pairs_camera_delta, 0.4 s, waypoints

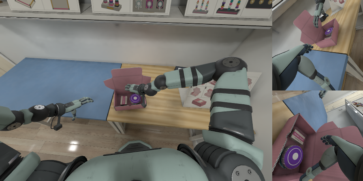R -12 16 644, 4 27 96, -92 -38 14, 81, tips 13 -26 94, 18 105 94, 3 105 95, -11 105 92. L -319 123 559, 15 52 84, -60 73 -33, 81, tips 13 31 89, 18 -110 89, 3 -110 91, -11 -111 87. Base. Head -6 55. Camera 675, 0 -57 -82

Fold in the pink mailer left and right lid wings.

R: position x=-3 y=-26 z=-32 rotation rx=+0.1 ry=-0.1 rz=+10.9 thumb thumb_x=+0 thumb_y=-4 thumb_z=-5 index index_x=+0 index_y=+5 index_z=-5 middle middle_x=+0 middle_y=+5 middle_z=-4 ring ring_x=+0 ring_y=+6 ring_z=-4 | L: position x=+16 y=-33 z=+19 rotation rx=-2.0 ry=+6.9 rz=-15.2 thumb thumb_x=+0 thumb_y=+0 thumb_z=+0 index index_x=+0 index_y=+1 index_z=+1 middle middle_x=+0 middle_y=+0 middle_z=+0 ring ring_x=+0 ring_y=+0 ring_z=+0 | base forward=+0 left=+0 turn_left=+0.0
